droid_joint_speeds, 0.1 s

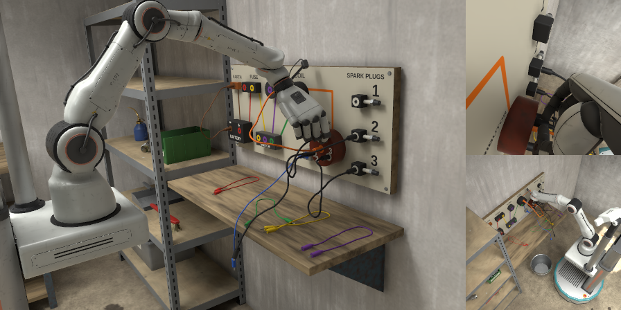R joints -2 32 82 -54 68 105, 771 -73 993, 35 13 -93, -10 -98 -17, 0, tips 23 51 153, 26 80 156, 9 65 89, -15 62 79, -32 60 72. Torso joints 512. Base. Camera -118 -1049 1315, 49 83 -26, 85 -52 -7

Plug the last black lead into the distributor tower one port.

[0.01, 0.05, -0.08, 0.00, 0.02, -0.04, 1.00, 0.000, 0.000, 0.000, 0.000, 0.000, 0.000, 0.000, 0.000, 0.000, 0.000, 0.000, 0.000, 0.000, 0.000, 0.000, 0.000, 0.000, 0.000, 0.00]
